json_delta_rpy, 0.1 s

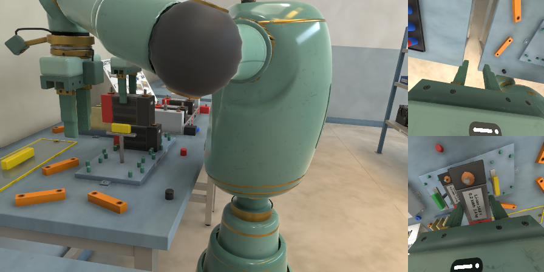R 402 -30 205, -2 0 -100, 6 100 0, 56. L 331 386 234, 0 -1 -100, 1 -100 1, 34. Base. Camera 46 879 397, 12 -95 -30, -99 -15 5

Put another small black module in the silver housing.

{"right": {"position": {"x": -0.9, "y": -21.2, "z": 6.6}, "rotation": {"roll": -0.4, "pitch": -0.1, "yaw": -7.1}, "grip": 0.40}}
